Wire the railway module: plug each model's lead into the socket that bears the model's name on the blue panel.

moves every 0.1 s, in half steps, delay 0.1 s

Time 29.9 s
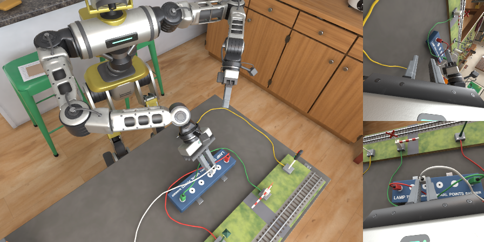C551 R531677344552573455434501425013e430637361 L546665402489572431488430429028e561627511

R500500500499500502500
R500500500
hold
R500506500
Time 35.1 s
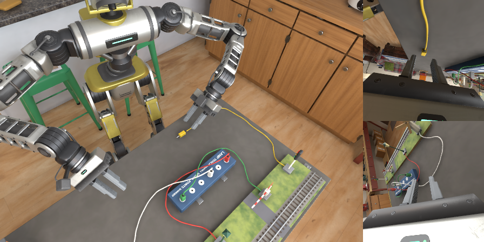C551 R463663319568567471428557461028e359635363 L512685395443569455562500422037e563646490

L476530478500498500500
L479528482
L483520487
L490512492
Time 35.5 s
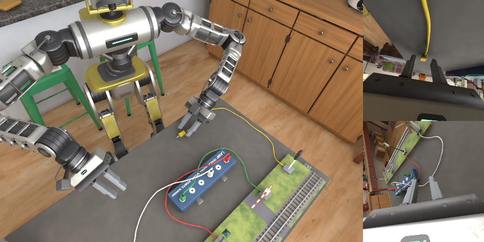C551 R463663319568567471428557461028e359635363 L507691391444569454563500423037e562650485

L495506496
hold
hold
L500500500500500500463
hold
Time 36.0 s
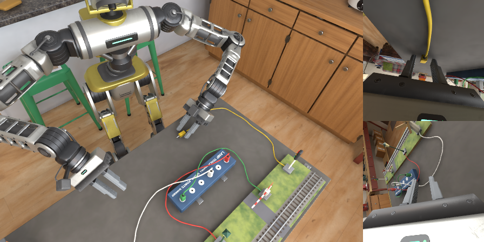C551 R463663319568567471428557461028e359635363 L506692390444569454563500423037e561652484

hold
hold
hold
hold
L500490500497502497500
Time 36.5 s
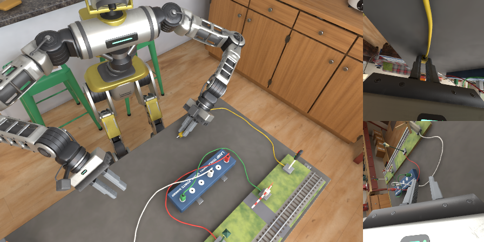C551 R463663319568567471428557461028e359635363 L507692390444569454563500423013e561652484

L500478500492502493500
L499466497486506486500
L498462495480510480500
L499458491477510476500
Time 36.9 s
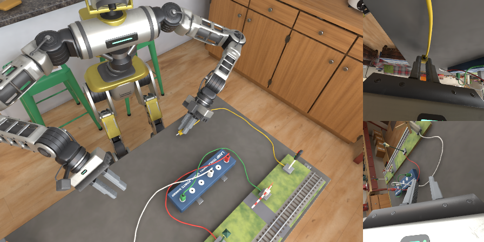C551 R463663319568567471428557461028e359635363 L506687390447569451560489421013e562650484

L498456489476510474500
L497458484478512473500
L496460482479512471500
L496462475479512471500
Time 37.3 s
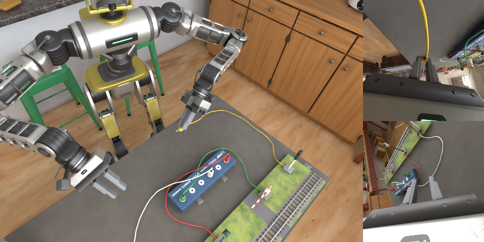C551 R463663319568567471428557461028e359635363 L506678387457570443549465420013e563647483

L497466473481512470500
L499468470484512468500
L500470466484512468500
L503474463484512468500
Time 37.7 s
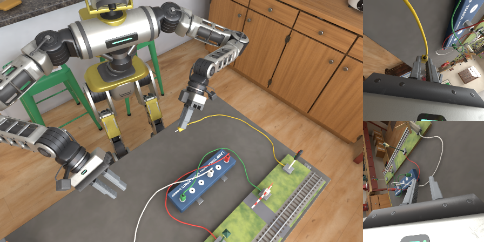C551 R463663319568567471428557461028e359635363 L505670381467570437531445423013e563646476

L506478462487512467500
L506480460489512466500e498482454
L506482460490512464500
L509484459492512465500
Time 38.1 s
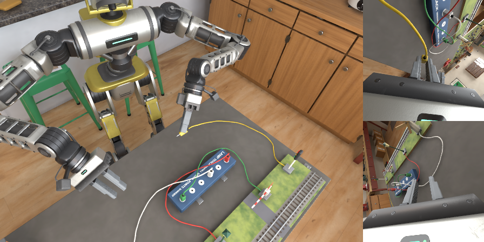C551 R463663319568567471428557461028e359635363 L506666374477570433512433426013e562644466

L511486459494512466500
L513486460494512466500
L513488460494512464500
L515490459496512464500
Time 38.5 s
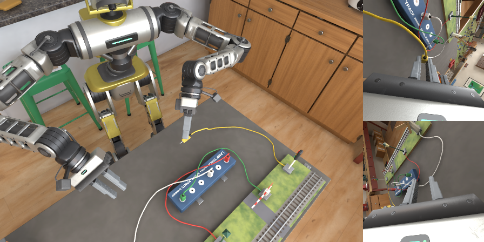C551 R463663319568567471428557461028e359635363 L509663364491571430484430431013e560640456

L518492458500512466500
L520492458500512466500
L519494460501512464500
L519496460503512463500
